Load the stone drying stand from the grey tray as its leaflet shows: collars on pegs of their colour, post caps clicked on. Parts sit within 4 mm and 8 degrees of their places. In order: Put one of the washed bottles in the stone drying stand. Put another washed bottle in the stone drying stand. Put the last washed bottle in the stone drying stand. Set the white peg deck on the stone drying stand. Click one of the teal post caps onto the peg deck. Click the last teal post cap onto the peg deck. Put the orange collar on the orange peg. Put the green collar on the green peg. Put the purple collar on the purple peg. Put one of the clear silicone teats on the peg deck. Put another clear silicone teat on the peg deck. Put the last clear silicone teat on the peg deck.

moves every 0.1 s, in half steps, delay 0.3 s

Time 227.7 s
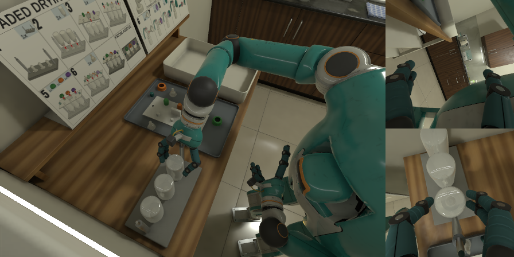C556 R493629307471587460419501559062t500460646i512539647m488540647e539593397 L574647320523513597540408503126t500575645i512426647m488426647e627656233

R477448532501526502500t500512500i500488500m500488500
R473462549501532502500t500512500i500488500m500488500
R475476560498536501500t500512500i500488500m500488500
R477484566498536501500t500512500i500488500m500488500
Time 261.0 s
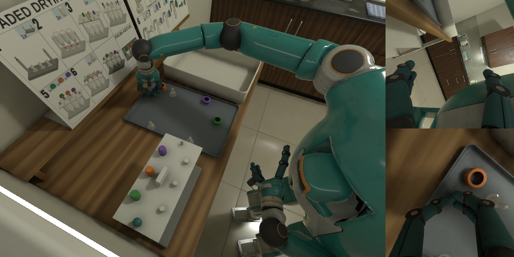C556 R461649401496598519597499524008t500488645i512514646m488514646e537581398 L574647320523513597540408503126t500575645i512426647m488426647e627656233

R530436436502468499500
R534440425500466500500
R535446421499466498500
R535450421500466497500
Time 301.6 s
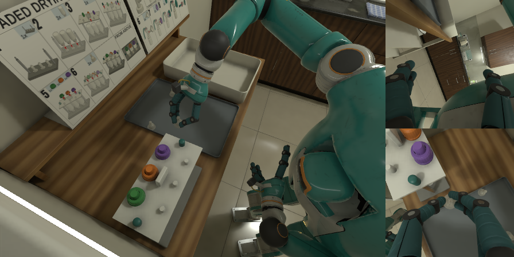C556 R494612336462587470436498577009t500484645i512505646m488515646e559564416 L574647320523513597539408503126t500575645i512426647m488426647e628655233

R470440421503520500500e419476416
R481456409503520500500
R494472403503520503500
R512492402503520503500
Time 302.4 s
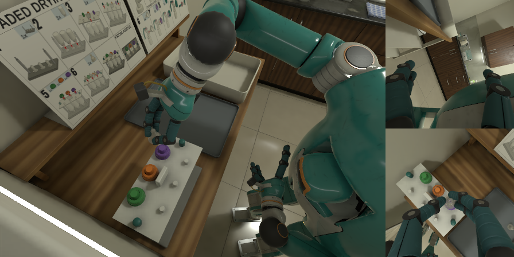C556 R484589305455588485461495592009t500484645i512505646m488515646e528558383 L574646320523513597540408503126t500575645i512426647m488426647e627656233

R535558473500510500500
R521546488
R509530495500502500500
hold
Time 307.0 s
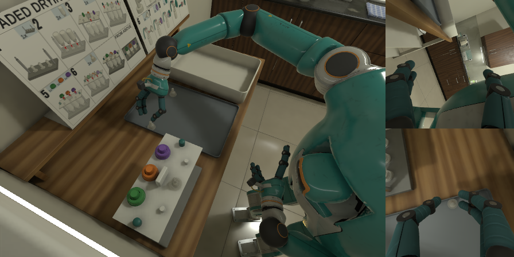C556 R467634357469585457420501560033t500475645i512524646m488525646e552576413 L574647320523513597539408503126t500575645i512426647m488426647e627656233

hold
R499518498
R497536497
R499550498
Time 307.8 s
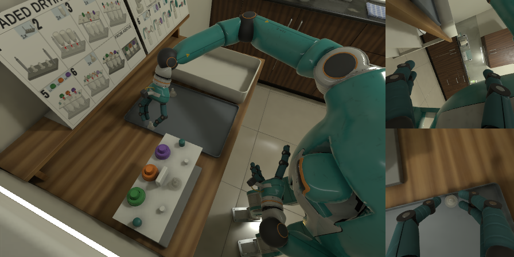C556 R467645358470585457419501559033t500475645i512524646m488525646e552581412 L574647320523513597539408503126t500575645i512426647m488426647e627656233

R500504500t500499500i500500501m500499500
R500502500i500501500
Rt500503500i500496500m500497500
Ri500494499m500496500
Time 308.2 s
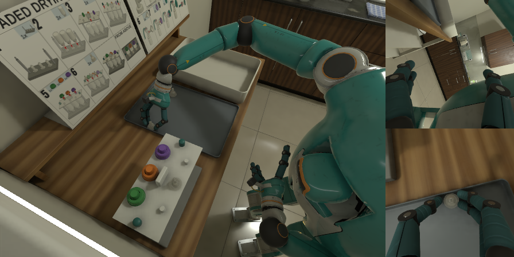C556 R467650358469585457419501559028t500477645i512522647m488523646e552584412 L574647320523513597540408503126t500575645i512426647m488426647e627656233

Rt500504500i500495500
Rt500504500i500495500m500496500
Rt500504500i500496500m500496500
Rt500504500i500495500m500496500
Rt500504500i500495500m500496500
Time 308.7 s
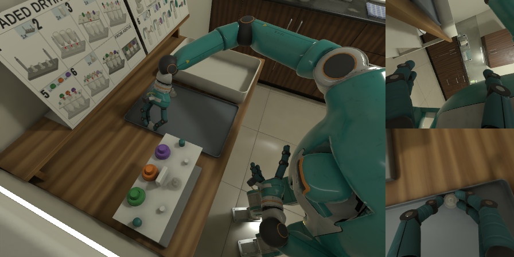C556 R467650358469585457419501559021t500480645i512517646m488520646e552584412 L574647320523513597540408503126t500575645i512426647m488426647e627656233

Rt500499500i500495500m500499500
Rt500499500i500495500m500501500
Ri500494500
Ri500494500
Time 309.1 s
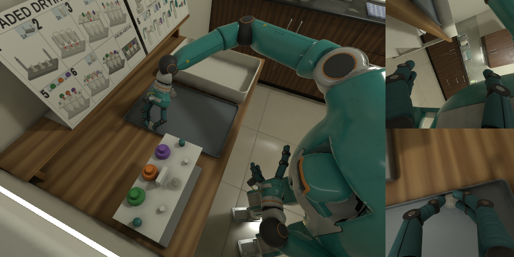C556 R467650358469585457419501559014t500484645i512512647m488518646e552584412 L574647320523513597540408503126t500575645i512426647m488426647e627656233

Rt500501500i500498499
Rt500505499i500497498m500497500
Rt500506498i500497498m500496499
Ri500496498
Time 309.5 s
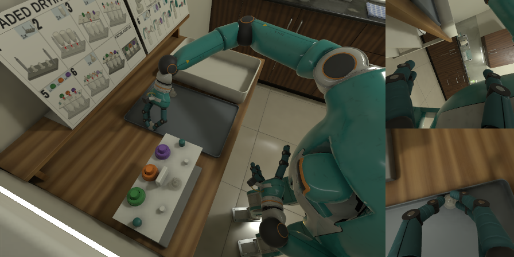C556 R467650358469585457419501559013t500482645i512508647m488518646e552584412 L574647320523513597540408503126t500575645i512426647m488426647e627656233

Rm500495499
hold
hold
Rt500504499
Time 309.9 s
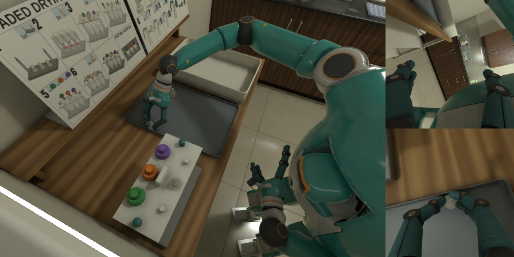C556 R467650358469585457419501559010t500485645i512507646m488518646e552584412 L574647320523513597540408503126t500575645i512426647m488426647e627656233

R500500500
hold
R500498500
Rt500502499i500499500m500497499
R500494500
R499484498
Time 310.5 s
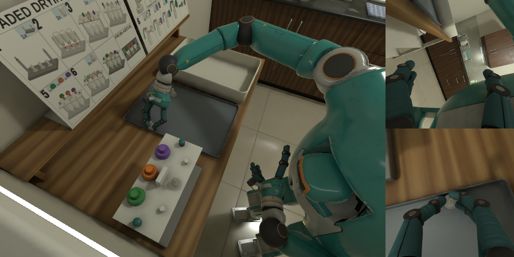C556 R467650358470585457419501559009t500485645i512506646m488517646e552584412 L574647320523513597540408503126t500575645i512426647m488426647e627656233

R497470497t500503499
R494444487
R491422471
R490418448500498500500
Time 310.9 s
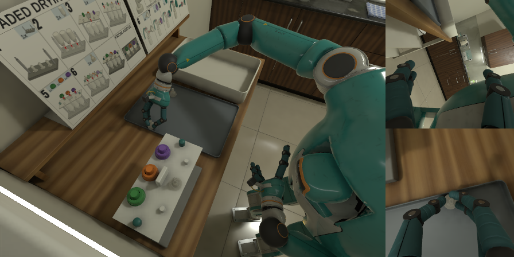C556 R467648358469585457419501559010t500485645i512507646m488517646e552584412 L574647320523513597540408503126t500575645i512426647m488426647e627656233

R492424428503496500500
R498432416
R502436412501498502500e464476470
R508440410501498502500e465476467
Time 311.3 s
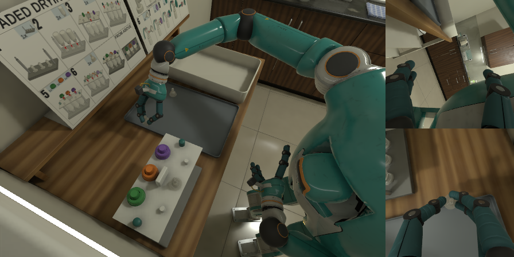C556 R465632350470585457419501558010t500485645i512507646m488517646e550579411 L574647320523513597540408503126t500575645i512426647m488426647e627656233

R511442410501496502500e464480463
R515446409
R520446408500498500500
R522450408501498502500
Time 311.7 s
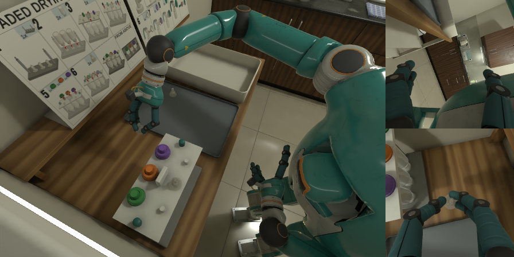C556 R466618331470585458418499557009t500485645i512507646m488517646e542574404 L574646320523513597540408503126t500575645i512426647m488426647e627656233

R524452407501496502500
R528456406503496500500
R531458406
R537462404501498502500
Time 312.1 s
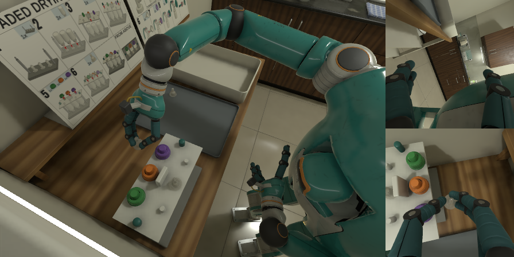C556 R470607311470586458417498555009t500485645i512507646m488517646e534570395 L574647320523513597539408503126t500575645i512426647m488426647e627656233

R543470404501498502500
R548486408501498502500e474480438
R552500412501496502500
R546524433
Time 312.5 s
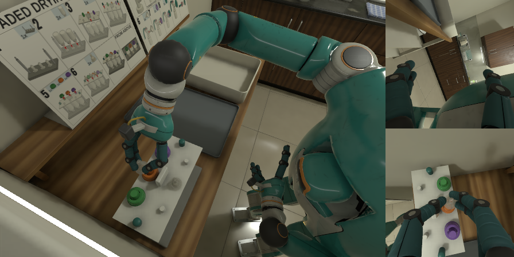C556 R477598291470586459416496554009t500485645i512507646m488517646e526566382 L574647320523513597540408503126t500575645i512426647m488426647e627656233

R536542459
R521542482
R509530495
R502514499
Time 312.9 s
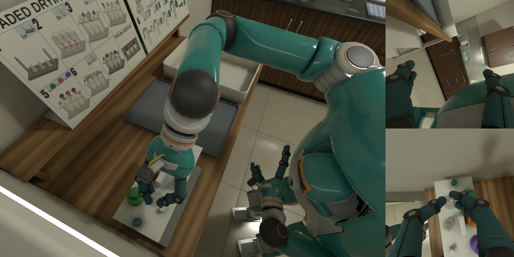C556 R487601274470586460415495552009t500485645i512507646m488517646e522564370 L574647319523513597540408503126t500575645i512426647m488426647e627656233

R500506500
hold
hold
hold
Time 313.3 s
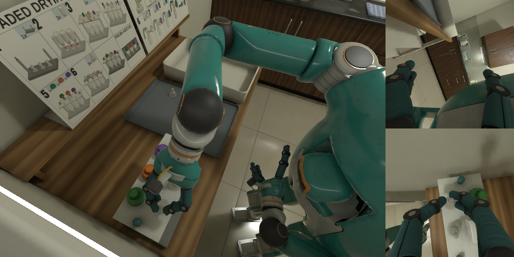C556 R489606273470586459415495552009t500485645i512507646m488517646e521567369 L574647320523513597540408503126t500575645i512426647m488426647e627656233

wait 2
R500504500497498503500
R501508502491498505500
R501518502491500505500
R500524500494500502500
R500522500
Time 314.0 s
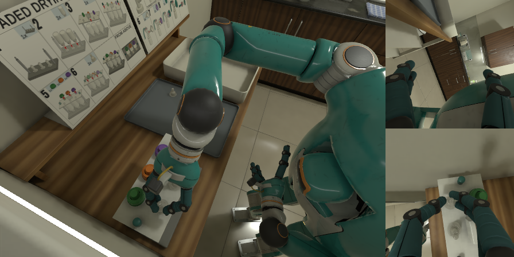C556 R489607273469585458414495552009t500485645i512507646m488517646e521568370 L574647319523513597540408503126t500575645i512426647m488426647e627656233

R500516500t500502500
R500510500t500501500i500499500m500499500
R500506500t500499500i500501500m500501500
Rt500498500i500503500m500502500
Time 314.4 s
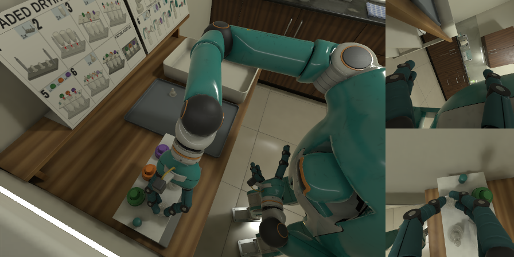C556 R489611273468583454415495552009t500485645i512507646m488517646e522571372 L574647320523513597540408503126t500575645i512426647m488426647e627656233

Rt500497500i500504500m500504500
Rt500495500i500505500m500505500
Rt500494500i500513500m500506500
Rm500502500
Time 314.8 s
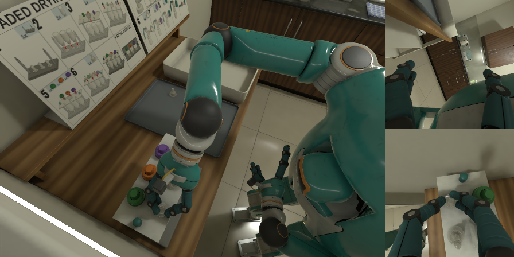C556 R488612273468583454415495552013t500483645i512508646m488518646e522572372 L574647320523513597540408503126t500575645i512426647m488426647e627656233

Ri500509500
R500494500
R500478500
R499460514500504500500t500497500i500503500m500502500
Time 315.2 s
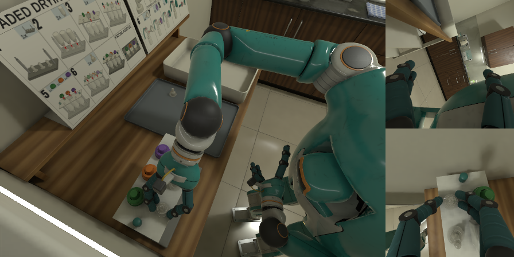C556 R488612273468583455415495552027t500477645i512520646m488523646e522572372 L574647320523513597540408503126t500575645i512426647m488426647e627656233

R498446541500512500500
R500444568499518498500t500498500
R499458589499522498500
R498476601499522498500
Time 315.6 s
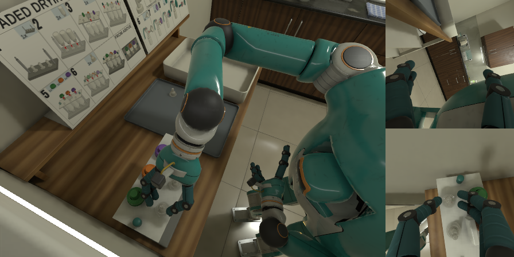C556 R488606275467583455416495554030t500476645i512523646m488523646e522570373 L574647319523513597540408503126t500575645i512426647m488426647e627656233

R496488605500522497500
R498496606502522499500e557482580
R498502606502522499500e560480572
R498506606499524498500
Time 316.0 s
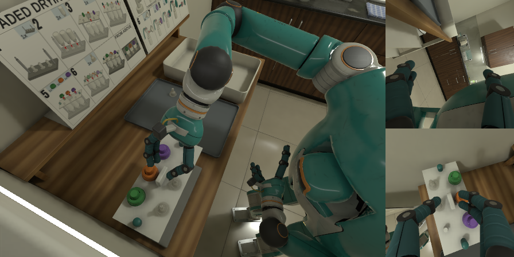C556 R488598295461583460425496566033t500474645i512524646m488525646e529564387 L574647320523513597540408503126t500575645i512426647m488426647e627656233

R496508605499524498500
R496514605500522497500
R496516605500522497500
R498518603502522499500
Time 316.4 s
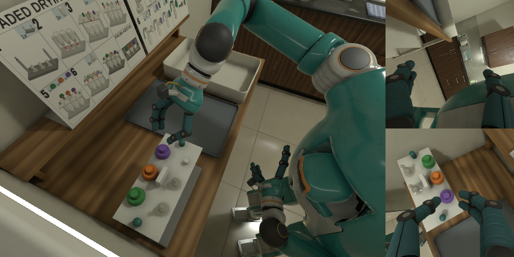C556 R487598318455583467438497578033t500474645i512524646m488525646e542561403 L574647319523513597540408503126t500575645i512426647m488426647e627656233

R498520603502522499500
R498524603499522498500
R496526605499524498500
R497528602502524499500
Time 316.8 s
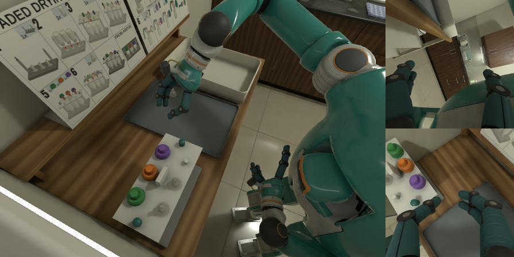C556 R487602341451584475451498587033t500474645i512524646m488525646e558558414 L574647320523513597540408503126t500575645i512426647m488426647e627656233

R497530602502522499500
R495534600499522498500
R497536599499522498500
R498540598502522499500
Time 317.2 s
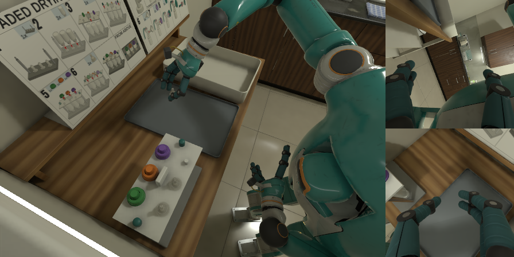C556 R486608363448584483467498594033t500474646i512524646m488525646e572554420 L574647320523513597540408503126t500575645i512426647m488426647e627656233

R499546595502524499500
R498552591499524498500
R497558586499522498500
R498564575500520500500
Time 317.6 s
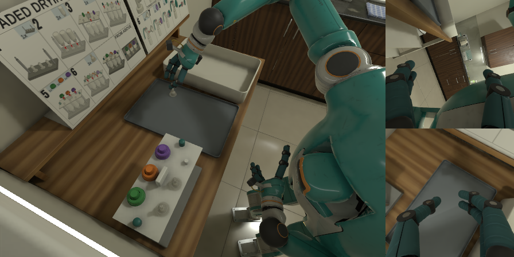C556 R486616385447584492483499598033t500474645i512524646m488525646e582550422 L574647320523513597540408503126t500575645i512426647m488426647e627656233

R499566555502518499500
R499556533500512500500
R500540513
R500524503
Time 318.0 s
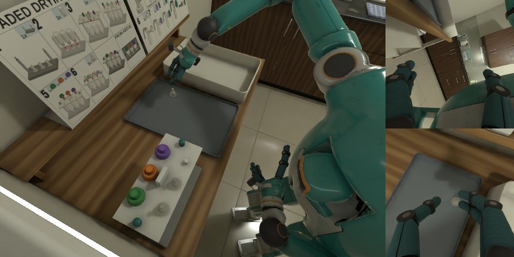C556 R485629402447585500499500600033t500474645i512524646m488525646e583551422 L574647320523513597540408503126t500575645i512426647m488426647e627656233

R500510500
hold
hold
R500510497
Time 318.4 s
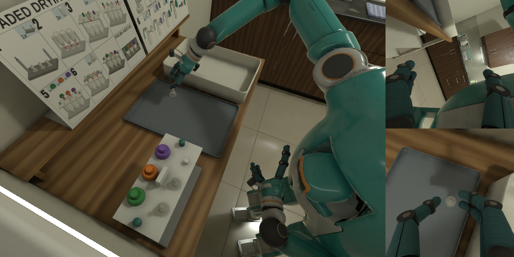C556 R485636405447585501502500600033t500474645i512524646m488525646e581554423 L574647320523513597540408503126t500575645i512426647m488426647e627656233

R500522497
R500538497
R499546498
R500544500
R500534500
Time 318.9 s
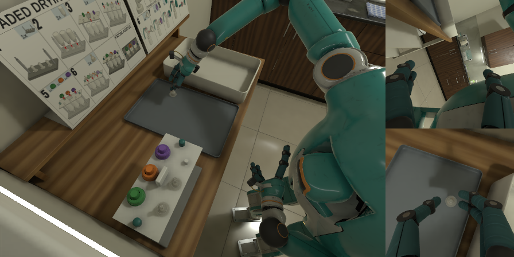C556 R485639405447585502502499600033t500474645i512524646m488525646e580555423 L574647320523513597540408503126t500575645i512426647m488426647e627656233

R500524500t500504499i500498500m500498500e487506497
R500518500t500502500e490504498
R500506500500500500500t500503500
R503504500t500499500i500501500m500501500
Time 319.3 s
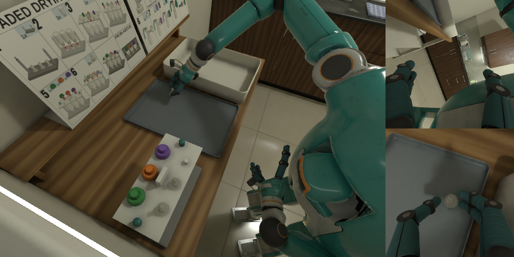C556 R485648405447585502502499600033t500474645i512524646m488525646e577560423 L574647320523513597540408503126t500575645i512426647m488426647e627656233

R500500500t500499500i500500501m500500501
Rt500504500i500497500m500497500
Ri500495500m500496500
Ri500495500m500495500
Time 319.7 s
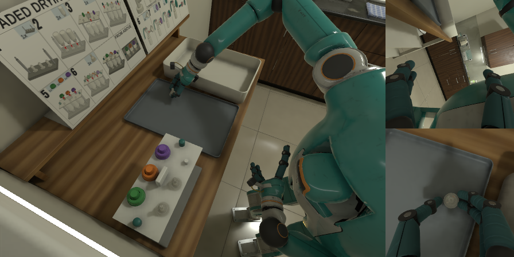C556 R485650405447585502502499600029t500477645i512523646m488523646e576560423 L574647320523513597540408503126t500575645i512426647m488426647e627656233

Rt500504500i500495500m500495500
Rt500504500i500495500m500495500
Rt500504500i500495500m500495500
Rt500502500i500495500m500499500
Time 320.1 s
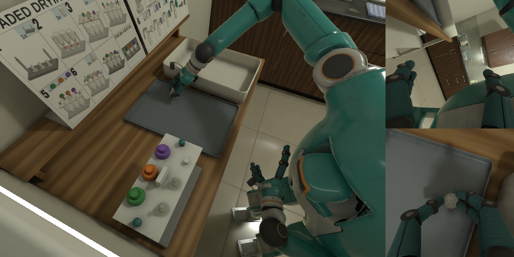C556 R485650405447585502502499600021t500481645i512519647m488519646e576560423 L574647320523513597540408503126t500575645i512426647m488426647e627656233

Rt500499500i500495500m500500499
Ri500495500
Ri500494500
Ri500494500
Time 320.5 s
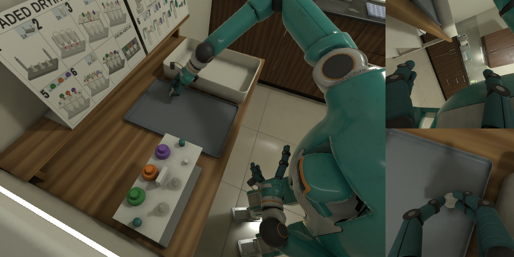C556 R485650405447585502502499600015t500483646i512513647m488517647e576560423 L574647320523513597540408503126t500575645i512426647m488426647e627656233

Ri500493500m500501501
Rt500504499i500497498m500499500
hold
Rt500505499i500497498m500497500
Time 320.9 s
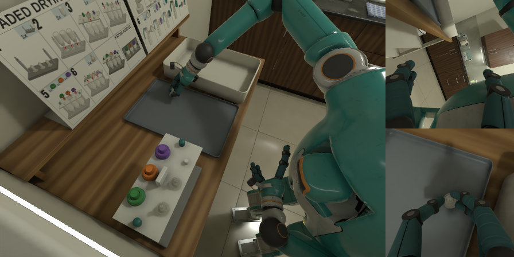C556 R485650405447585502502499600014t500482646i512509648m488517646e576560423 L574647320523513597540408503126t500575645i512426647m488426647e627656233

hold
Rm500497499
hold
hold
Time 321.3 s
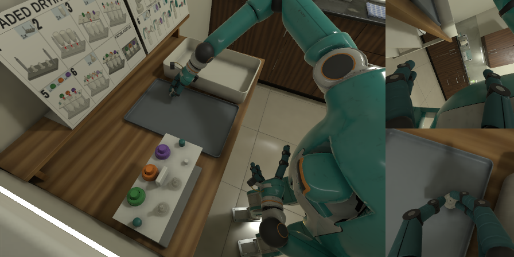C556 R485650405447585502502499600012t500484645i512508647m488517647e576560423 L574647320523513597540408503126t500575645i512426647m488426647e627656233

hold
R500500500
R500498500
hold
R500496500
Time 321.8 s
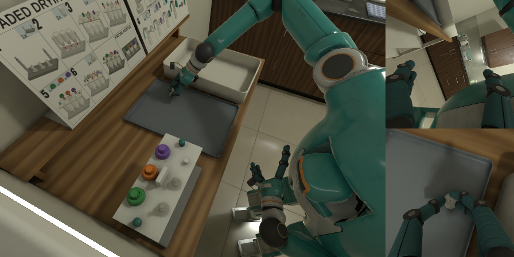C556 R485650405447585502502499600011t500484646i512508647m488517646e576560423 L574647320523513597540408503126t500575645i512426647m488426647e627656233

R500494500
R500484500
R499468496
R503442479502492499500
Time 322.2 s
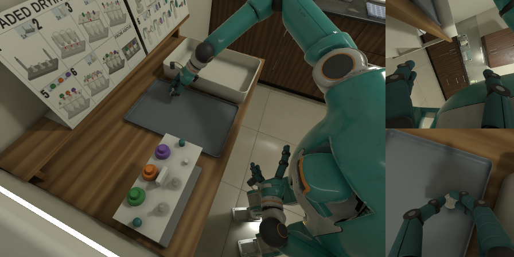C556 R485649405447585502502499600011t500484645i512507647m488517646e576560423 L574647320523513597540408503126t500575645i512426647m488426647e627656233

R508422457502482499500
R510418437502476499500
R513428422502474499500t500504499i500497499m500497500
R515436412502474499500
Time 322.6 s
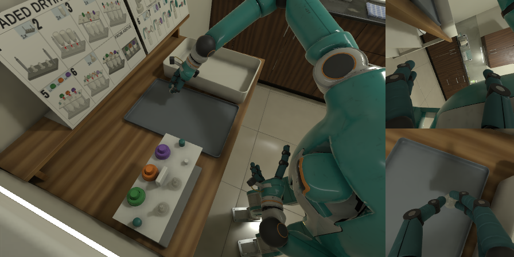C556 R485640402447585500498499600011t500484645i512507647m488517646e578557423 L574647320523513597540408503126t500575645i512426647m488426647e627656233

R515440409500476500500
R516446403500476500500
R516452401503476500500m500496499
R516456401503476500500
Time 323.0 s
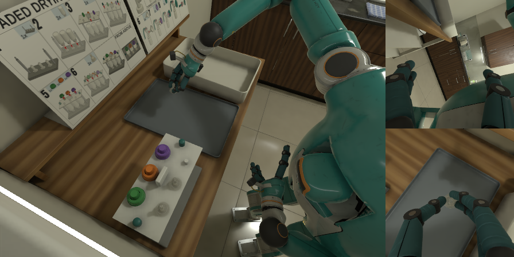C556 R488625384449585491480498598010t500485646i512507647m488516647e582551422 L574647320523513597540408503126t500575645i512426647m488426647e627656233

R517458399500474500500
R517462399500474500500
R516464398502476499500e439514480
R516466395502476499500
